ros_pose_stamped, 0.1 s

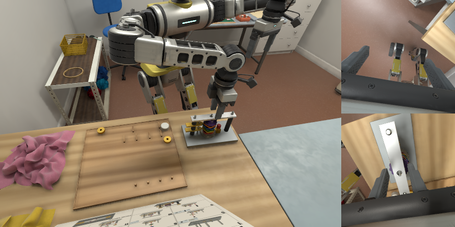R 457 -116 134, 0 0 -100, 92 -40 1, 38. L 363 178 256, 0 0 -100, 0 -100 0, 110. Base. Camera 741 -510 571, -59 40 -71, 54 84 2
right_pose: {position: {x: 0.4573, y: -0.1165, z: 0.1343}, orientation: {x: 0.836, y: 0.548, z: 0.001, w: 0.003}}
right_gripper: {position: 0.0381}
left_pose: {position: {x: 0.3625, y: 0.1777, z: 0.2556}, orientation: {x: 1.000, y: 0.001, z: 0.000, w: 0.001}}
left_gripper: {position: 0.1100}
base: {forward: 0.0000, left: 0.0000, turn_left: 0.000}

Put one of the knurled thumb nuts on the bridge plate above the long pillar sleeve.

right_pose: {position: {x: 0.4432, y: -0.1567, z: 0.1531}, orientation: {x: 0.837, y: 0.548, z: 0.000, w: 0.003}}
left_pose: {position: {x: 0.3624, y: 0.1777, z: 0.2556}, orientation: {x: 1.000, y: 0.001, z: 0.000, w: 0.000}}
